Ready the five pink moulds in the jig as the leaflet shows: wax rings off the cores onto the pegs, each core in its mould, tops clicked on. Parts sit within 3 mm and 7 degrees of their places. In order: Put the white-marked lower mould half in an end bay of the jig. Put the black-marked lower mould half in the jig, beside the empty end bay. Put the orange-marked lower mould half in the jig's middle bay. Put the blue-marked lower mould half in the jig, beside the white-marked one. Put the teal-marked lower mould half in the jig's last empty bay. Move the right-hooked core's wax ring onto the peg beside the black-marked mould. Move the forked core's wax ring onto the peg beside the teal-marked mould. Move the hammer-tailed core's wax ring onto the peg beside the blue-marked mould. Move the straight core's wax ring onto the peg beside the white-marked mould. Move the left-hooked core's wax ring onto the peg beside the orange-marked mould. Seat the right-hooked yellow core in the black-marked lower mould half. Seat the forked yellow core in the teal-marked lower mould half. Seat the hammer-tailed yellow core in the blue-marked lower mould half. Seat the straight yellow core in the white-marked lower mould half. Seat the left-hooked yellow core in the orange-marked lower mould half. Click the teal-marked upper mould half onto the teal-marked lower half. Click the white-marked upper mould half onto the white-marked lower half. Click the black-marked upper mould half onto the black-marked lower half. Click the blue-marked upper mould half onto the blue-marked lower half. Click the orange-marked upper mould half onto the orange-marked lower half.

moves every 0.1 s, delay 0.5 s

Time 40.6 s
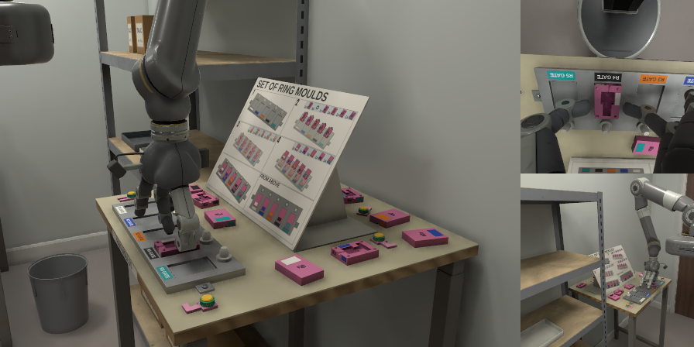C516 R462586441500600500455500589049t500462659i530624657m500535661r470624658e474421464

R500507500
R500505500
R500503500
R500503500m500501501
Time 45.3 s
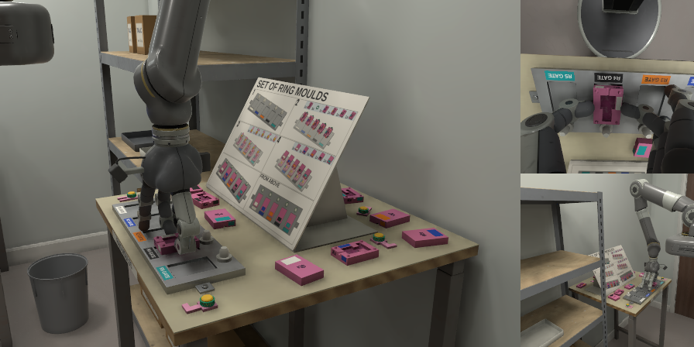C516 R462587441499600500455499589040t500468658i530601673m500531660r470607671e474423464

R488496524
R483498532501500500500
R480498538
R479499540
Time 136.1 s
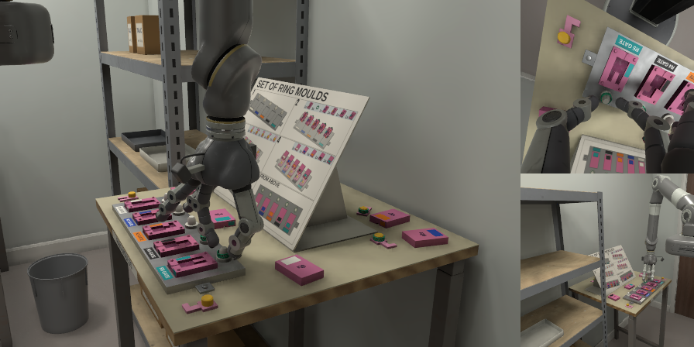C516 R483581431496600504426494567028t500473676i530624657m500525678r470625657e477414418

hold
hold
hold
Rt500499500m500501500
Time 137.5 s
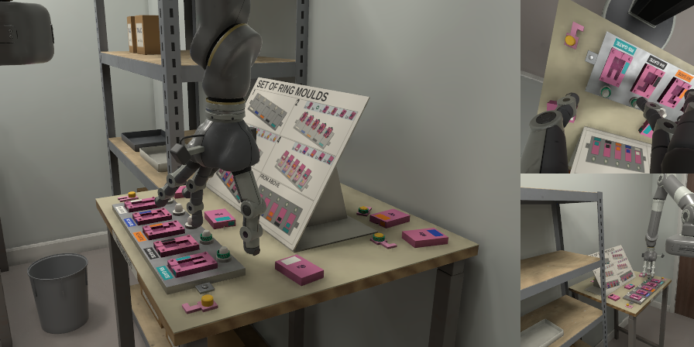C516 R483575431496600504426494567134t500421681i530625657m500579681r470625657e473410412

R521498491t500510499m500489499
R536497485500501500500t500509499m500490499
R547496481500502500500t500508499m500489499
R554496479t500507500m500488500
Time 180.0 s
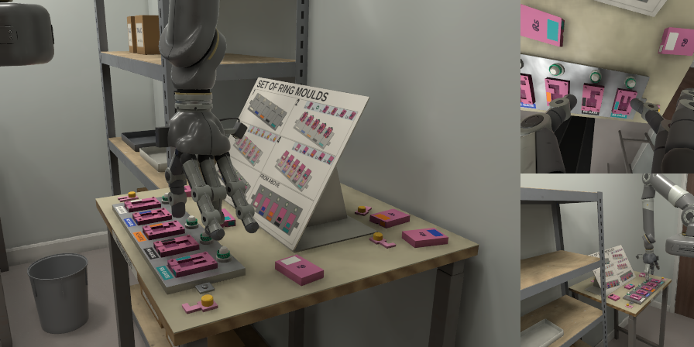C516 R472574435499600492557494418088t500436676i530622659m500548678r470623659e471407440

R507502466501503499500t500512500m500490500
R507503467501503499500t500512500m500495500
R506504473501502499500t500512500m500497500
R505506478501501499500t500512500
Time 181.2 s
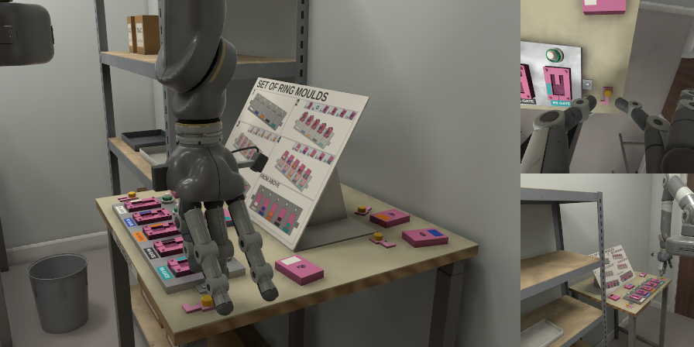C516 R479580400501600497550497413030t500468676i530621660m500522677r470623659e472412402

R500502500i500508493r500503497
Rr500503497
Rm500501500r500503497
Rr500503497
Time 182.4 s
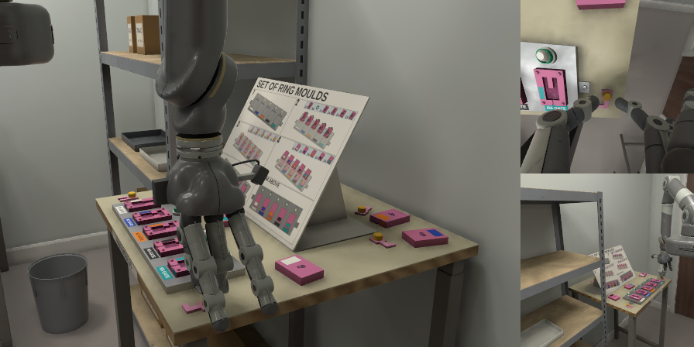C516 R479584400501600497547496412026t500474675i530625657m500524678r470615665e474417400

Rr500505496
Rr500505496
Rr500504496
Rt500503500m500496500
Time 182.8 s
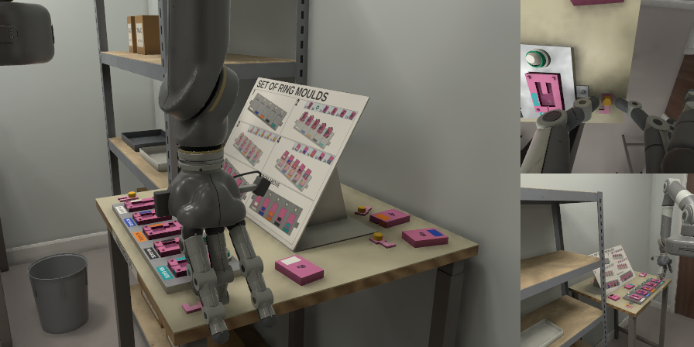C516 R479588400501600497546496411026t500474675i530625657m500524678r470618663e475420397

Rt500509500m500495500
Rt500506501m500495500
Rm500495500
Rt500499500m500499500
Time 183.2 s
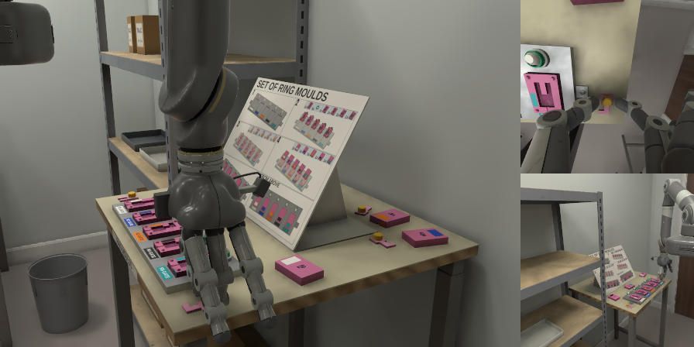C516 R479588400501600497546496412026t500474675i530625657m500524678r470623659e475420397

Rt500503499i500498502m500494498r500499501
Rt500506497i500493506m500490496r500494505
Rt500508497i500493506m500488495r500493506
R500498500i500492506m500490496r500492506
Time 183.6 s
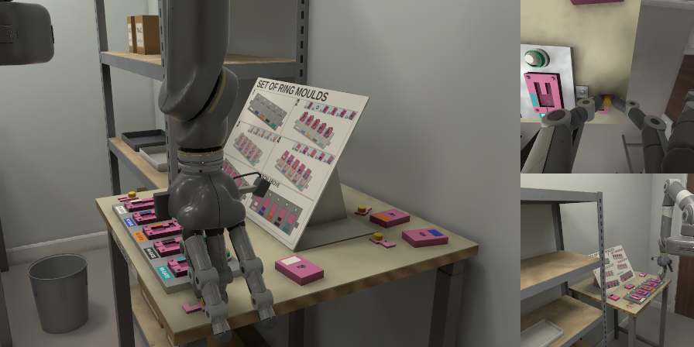C516 R479588400501600497546496411015t500480676i530625657m500519678r470624657e475420397

R499491500500499500500i500492506r500492506
R499482502500496500500i500492506r500492506
R498478506500488500500i500492505r500492505
R496480510500479500500i500492505r500492505
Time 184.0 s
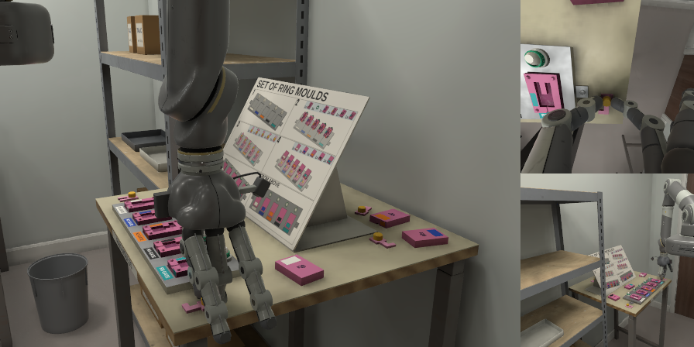C516 R479588400501600497546496412012t500481675i530620661m500516677r470620661e475420397

R494485514500469500500i500492505r500492505
R493490517500461500500i500492505r500492505
R492494519500458500500i500493504r500492504
R492496519500458500500i500496502r500493504
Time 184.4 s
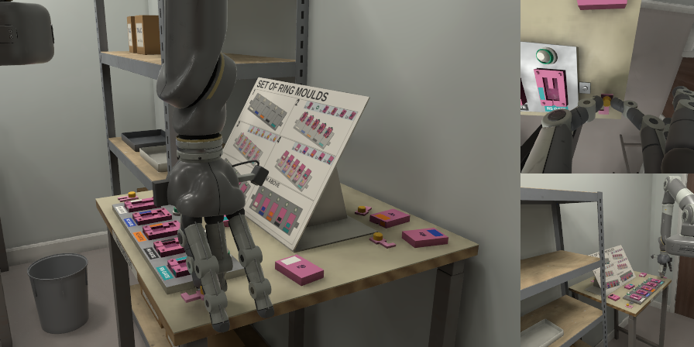C516 R479581401502600497554496416011t500481675i530610668m500516677r470611668e472413400

R493497519500458501500
R492497519500458501500i500498501r500496502
R492498519500459500500
R492498519500459500500
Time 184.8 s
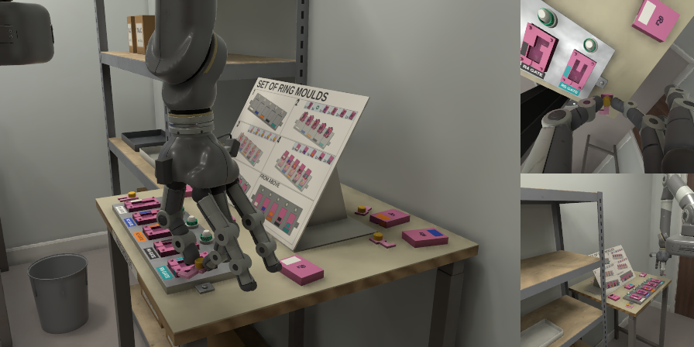C516 R476576408504600498591496458011t500481675i530601674m500516677r470601673e470408406

R492498519500458500500
R493499519500458500500
R493499519500459501500
R492498519500458501500
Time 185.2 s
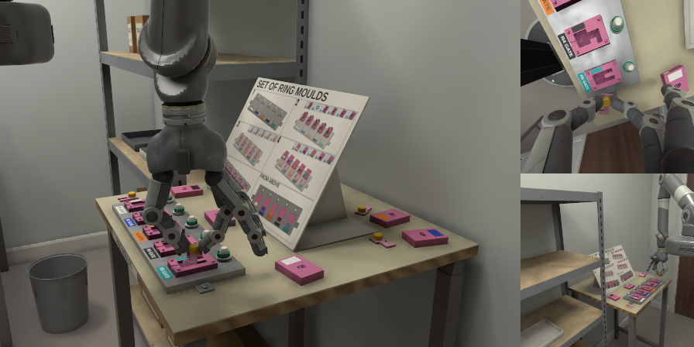C516 R472575417504600501597496523011t500481675i530598675m500516677r470595676e471407413

R492498519500458500500
R492499519501459500500
R492500520501458501500
R491501518500459502500
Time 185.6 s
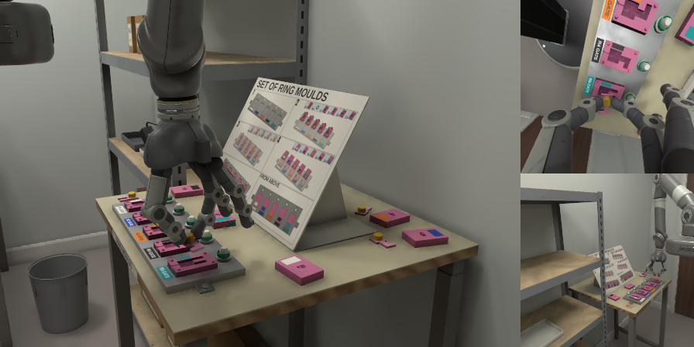C516 R469574426502600503563497578011t500481675i530598675m500516677r470595677e472406424

R488503515499465501500
R486506512500473499500
R489510507500483498500
R493513503500491499500
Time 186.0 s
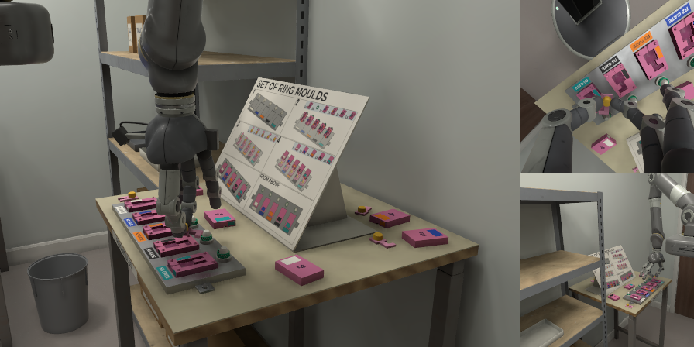C516 R465574434499600504501496600011t500481675i530598675m500516677r470595677e472406435

R497511501
R500507500
R500503500
R500501500500500499500
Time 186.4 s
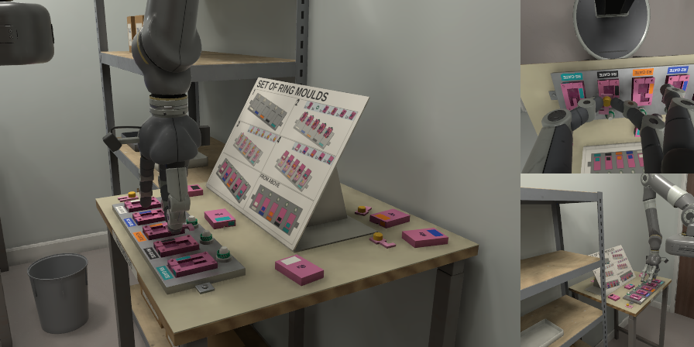C516 R460576440498600503459496591011t500481675i530598675m500516677r470595677e472410449

hold
R499500500
hold
R500501500500497500500
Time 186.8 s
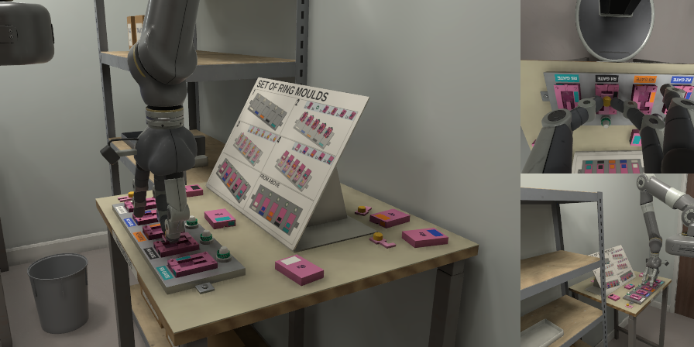C516 R459580440498600503456496590011t500481675i530598675m500516677r470595677e474414453

R500502500500495500500
R500504500
R500505500500499500500
R500504500
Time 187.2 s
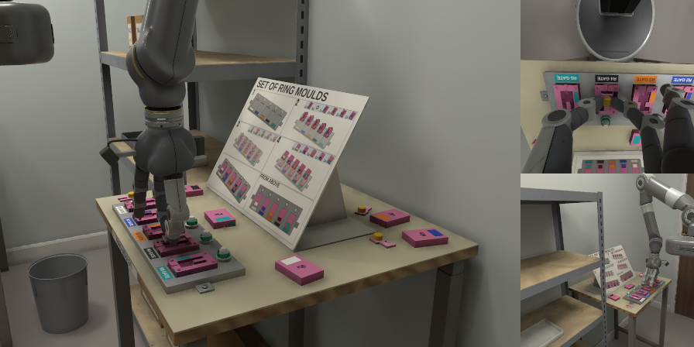C516 R459580440499600503456497590011t500481675i530598675m500516677r470595677e473414454

R500503500
R501501500
hold
R500500499
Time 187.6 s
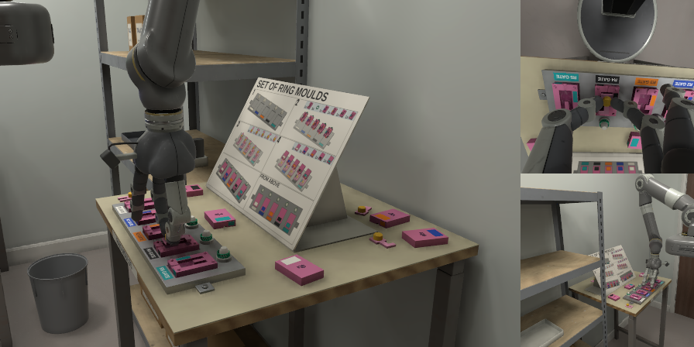C516 R459582440498600503452497588011t500481675i530598675m500516677r470595677e474416455

R498501499
R498500500
R499500501
R500500502
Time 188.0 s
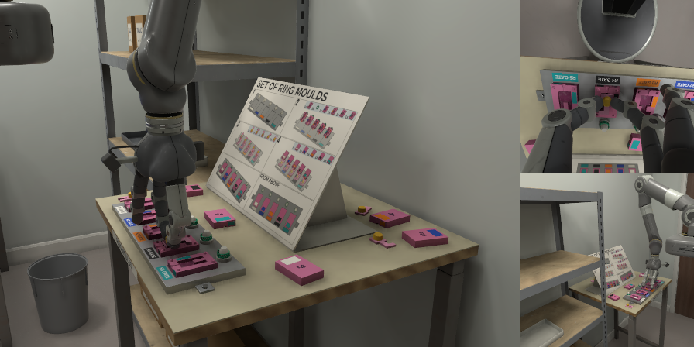C516 R460582440499600503452497588011t500481675i530598675m500516677r470595677e475417455

R501500502
R501500500
hold
R500501499
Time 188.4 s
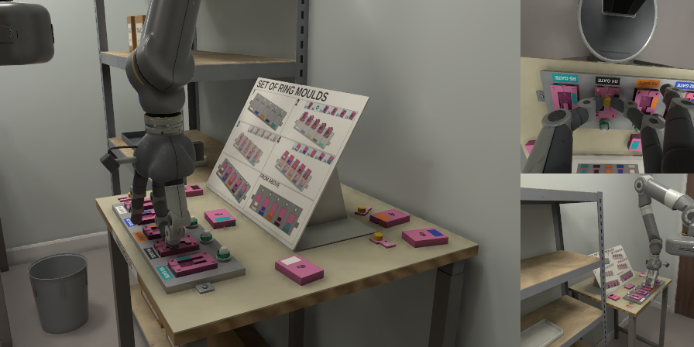C516 R459583440499600503452497588011t500481675i530598675m500516677r470595677e475417456

hold
hold
Rt500506498i500499500m500493498
Rt500502499m500498499
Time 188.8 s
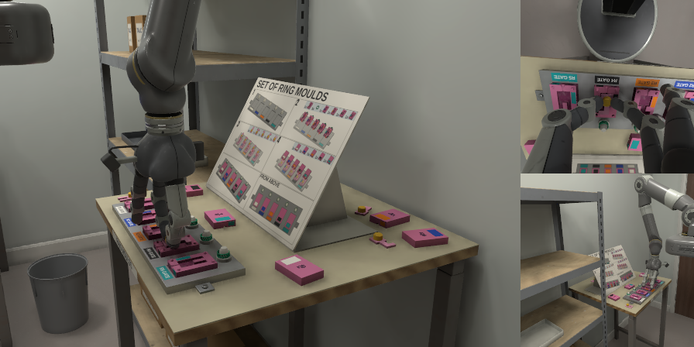C516 R459583440499600503452497588011t500481675i530598675m500516677r470595677e475417456

Rt500499500i500501500m500501500
Rt500498500i500501500m500502500
Rt500496500m500503500
hold
Rt500497500
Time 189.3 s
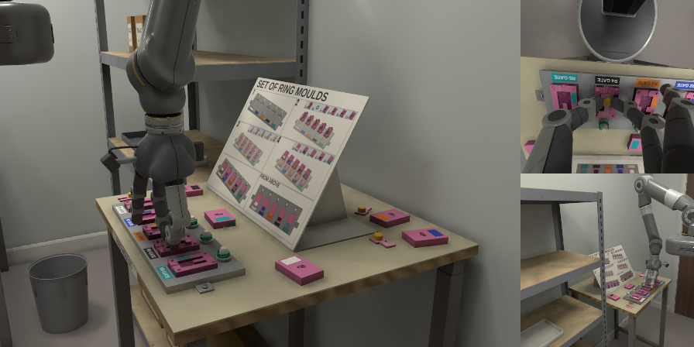C516 R459583440499600503452497588012t500481675i530597676m500516677r470595677e475417456

Rt500497500
hold
Ri500502499r500502499
R500499500i500514492m500502500r500516492
R500498500t500499501i500515491r500520488
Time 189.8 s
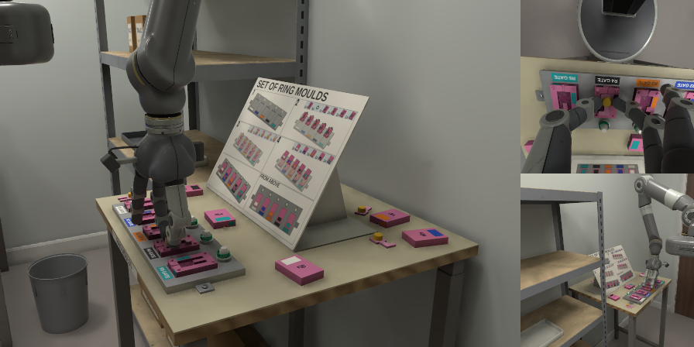C516 R459583440499600503452497588018t500478675i530598676m500520677r470595677e475417456

R500497500i500514491r500520486
Ri500510492m500501501r500515489
Ri500509492r500511492
Ri500509492r500506495
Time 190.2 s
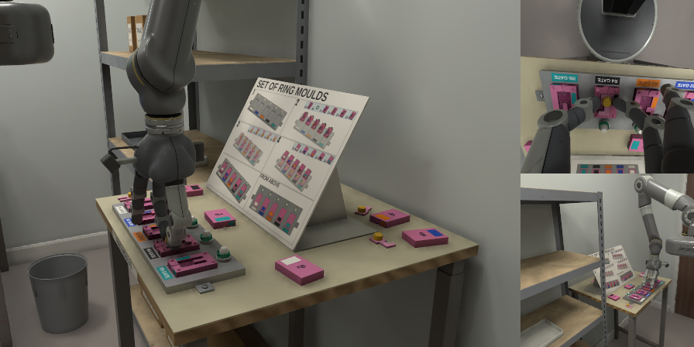C516 R459583440499600503452497588021t500476675i530602674m500520677r470599675e475417456

Ri500507494r500502498
Rt500504500i500505496m500495500r500502498
R500501500t500505500m500494500
R500502500t500505500m500494500
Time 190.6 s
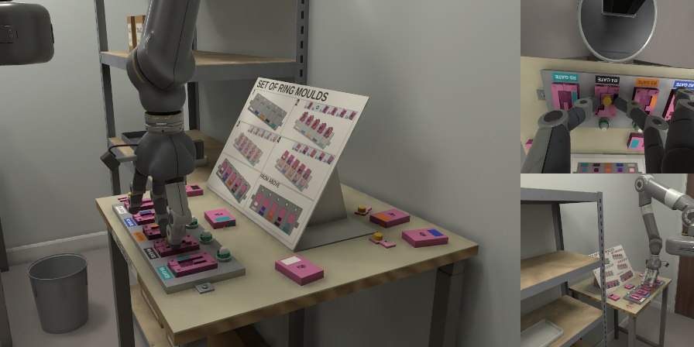C516 R459582440499600503452497588024t500475676i530617663m500522678r470622659e474416455

R500502500t500505500m500495500
Rt500502500i500499501m500497499
Rt500504499i500496504m500492497r500496503
Rt500507497i500493506m500488495r500493506
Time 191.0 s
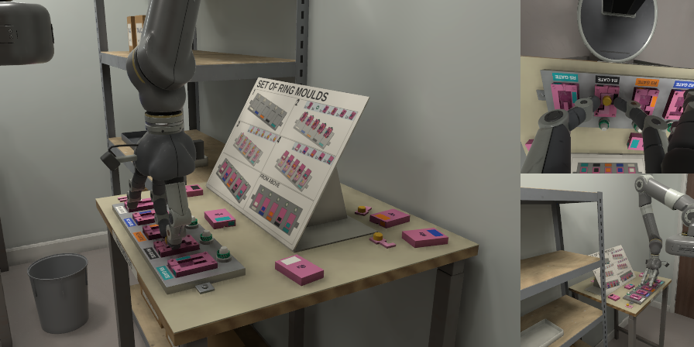C516 R459582440499600503452497588018t500478676i530625657m500519678r470624657e474417455

Ri500493506r500493506
R499501498500503500500t500509497i500492506m500489496r500492506
R498501497500505500500i500492506r500492506
R498501498500504501500t500508497i500492506r500492506
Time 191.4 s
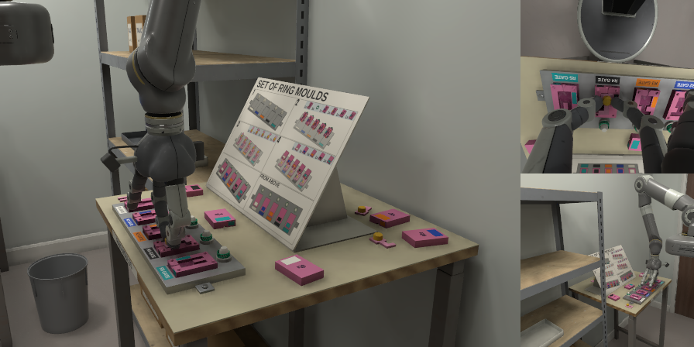C516 R459582440499600503452497588013t500480676i530624657m500516678r470624658e475417456

R500501499i500492505r500492505
R500501500i500492505r500492505
R500501501i500492505m500488496r500492505
R499501501i500492504r500492505
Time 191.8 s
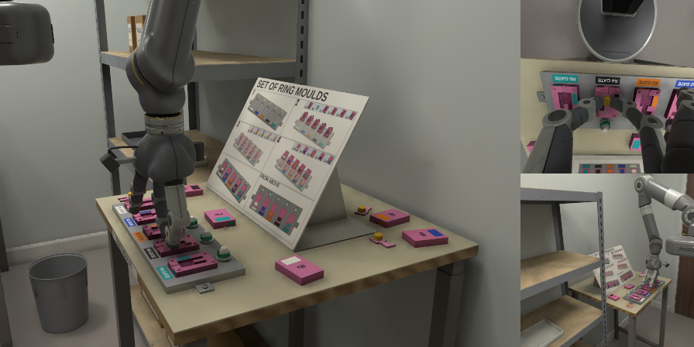C516 R459583440499600503455497589011t500481676i530615665m500515678r470614665e475417455

R498501501
R498501499
R498501498i500495502m500489496
hold
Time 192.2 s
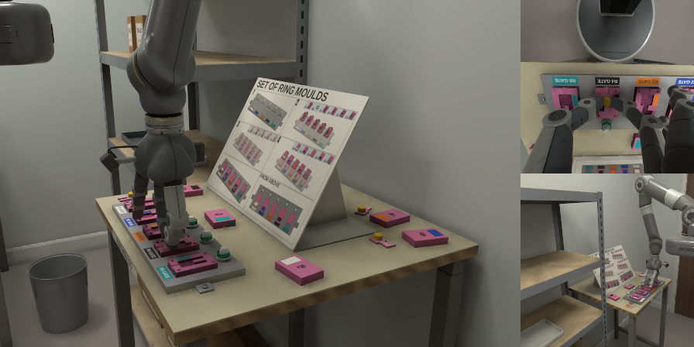C516 R459583440498600503457497590011t500481676i530605671m500515678r470605672e475417454

R499501499
hold
hold
R500500500500500500500
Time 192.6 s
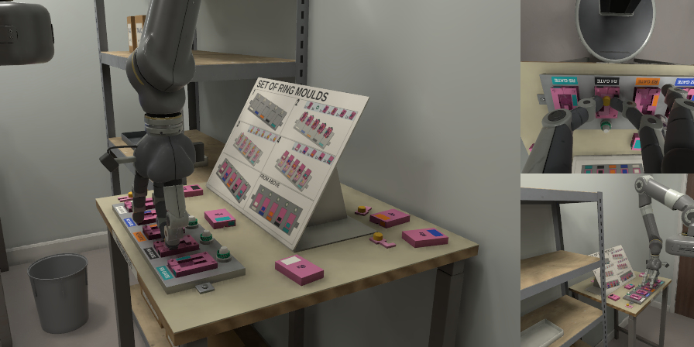C516 R459583440499600503456497590010t500481676i530598675m500515678r470599675e475417455

hold
hold
hold
Rt500505499m500493498
R499501499t500501500m500499500
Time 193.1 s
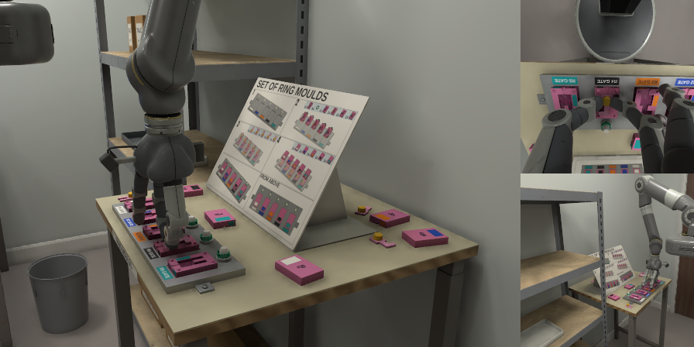C516 R459583440499600503456497590010t500481676i530595676m500515678r470599675e475417455

Rt500499500m500501500
Rt500497500m500502500
Rt500495500m500503499
Rt500493500i500505497m500506499r500505497
Rt500493500i500516492r500514491
R500501500i500517491r500519487
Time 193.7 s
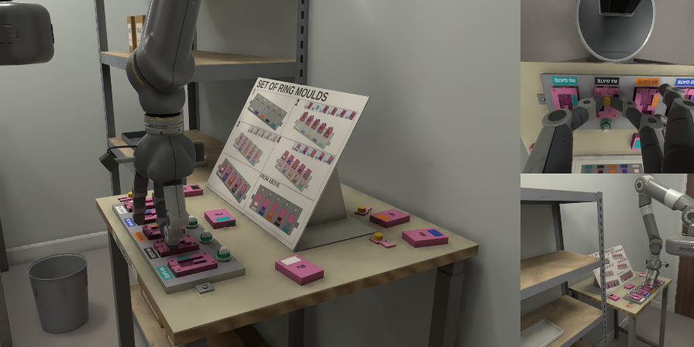C516 R459583440499600503456497590012t500481676i530595676m500516679r470599675e475417455

Rt500499500i500519488m500501500r500515489
Rt500501500i500514490r500512491
R500498500i500511491r500508494
R500497500r500506496
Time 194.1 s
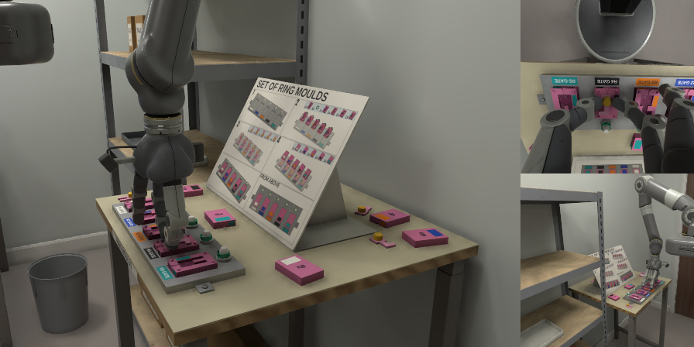C516 R459583440498600503456497590021t500476675i530598675m500521678r470601674e475418455

R500498500i500503497
R500499500i500502498
Rr500501499
hold
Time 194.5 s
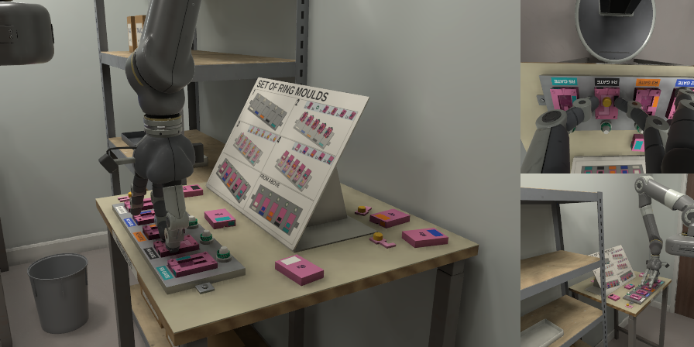C516 R459583440498600503457497590025t500474675i530620661m500523678r470621660e475417455

hold
R500492500t500499500m500501500r500502498
R500484502
R500484512500500501500
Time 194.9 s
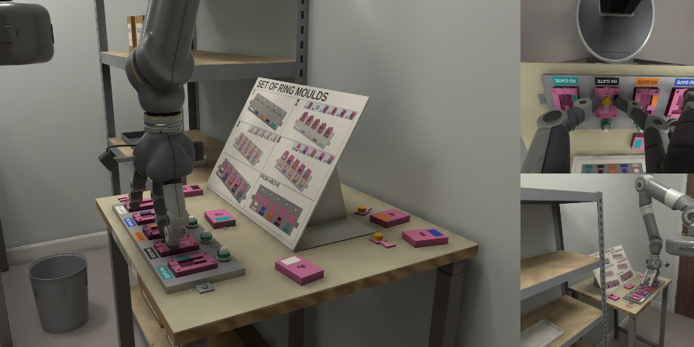C516 R459582440498600503457497590025t500475675i530624657m500523678r470623658e475417454

R500489524500499502500
R494494539500499502500
R485497550500499501500
R477497555500498500500
R472497556500498499500
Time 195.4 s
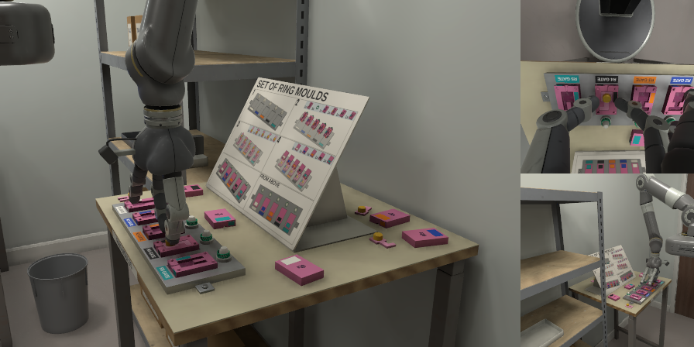C516 R459578441498600503457497590026t500474675i530624657m500523678r470623659e471410453

R470498555
R470498555500499499500
R469499555
R469500554501499499500
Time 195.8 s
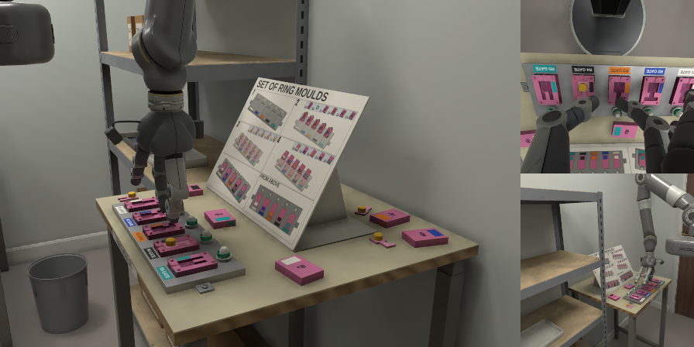C516 R455575459496600503455496589026t500474675i530624657m500524678r470623659e462407468

R469501554
R470502553501498500500
R473506547
R479511537
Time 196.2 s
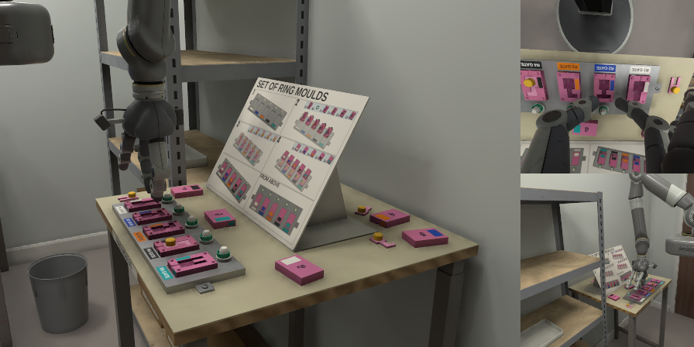C516 R441574484498600502454497589026t500474675i530624657m500524678r470623659e444406488

R487515522
R495515509
R499511503
R500507500
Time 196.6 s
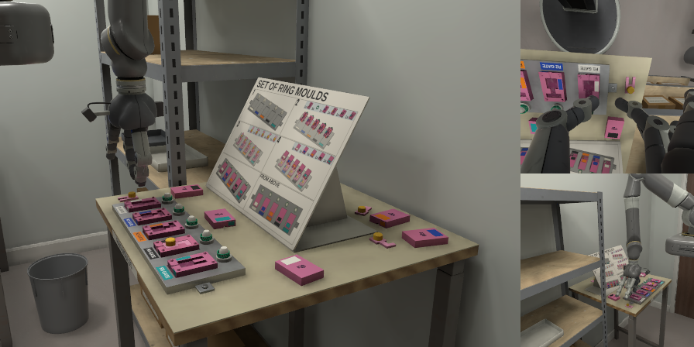C516 R428575508499600503452497588027t500474675i530624657m500524678r470623659e427408500

R500503499
hold
hold
hold
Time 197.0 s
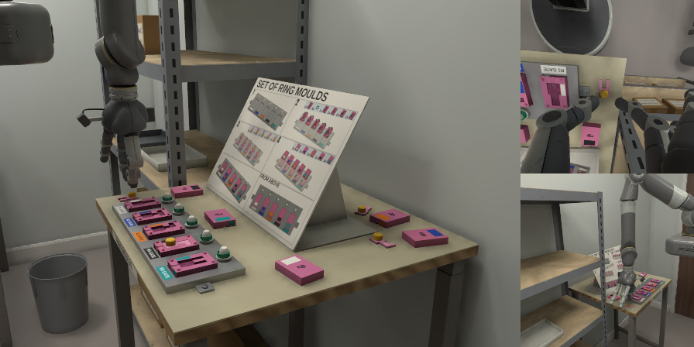C516 R423581517498600503452497588027t500474675i530624657m500524678r470623659e423414506

R500500500
hold
hold
hold
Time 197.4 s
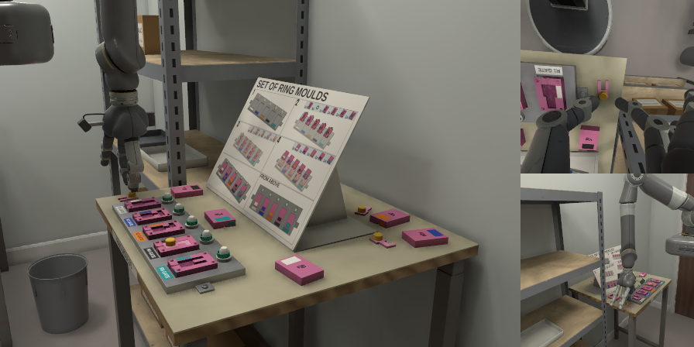C516 R423582517498600503452496588027t500474675i530625657m500524678r470623659e424415506

R502503497500497500500t500502500m500499500r500502498
R503506495500494500500i500499501m500497499r500501499
R502509496i500501500m500499500r500502498
R501510498i500499501m500497499r500502498
R500509499t500499501i500499500m500501501r500503497
R500506500t500502499i500499501m500497499r500502498
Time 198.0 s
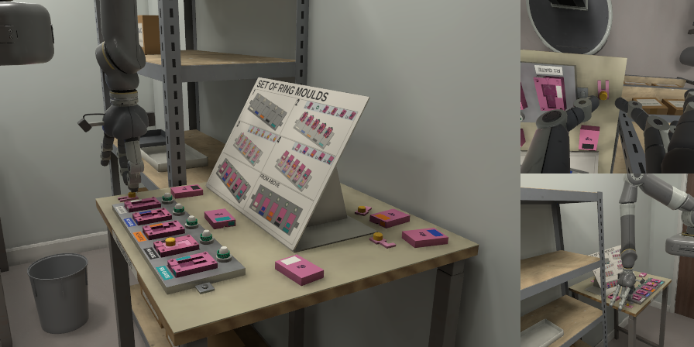C516 R423583516498600503450496587026t500474675i530625657m500524678r470623659e424415506

Rt500505499i500499501m500493498r500499500
R500501500t500501500i500505496m500501500r500505496
Rt500499501i500503497r500503497
Rr500503497
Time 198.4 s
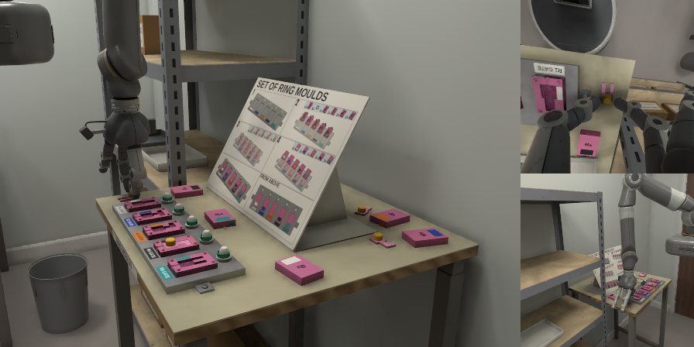C516 R424587515498600503447496585023t500475675i530622660m500522677r470621660e426419508

Rt500503501m500498501r500505496
Rt500505500
Rm500496500
Rt500505500m500495500
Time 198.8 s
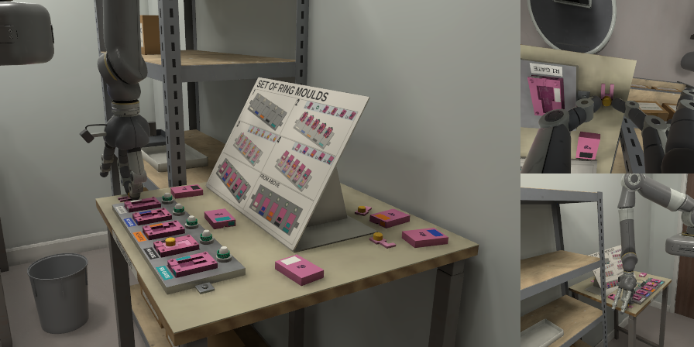C516 R424588515498600503447496585020t500477675i530622659m500521677r470620661e426420508

Rt500501500m500498500
Rt500503499i500502498m500494498r500501499
Rt500506497i500498501m500490496r500496503
Rt500507497i500494505m500489496r500492506
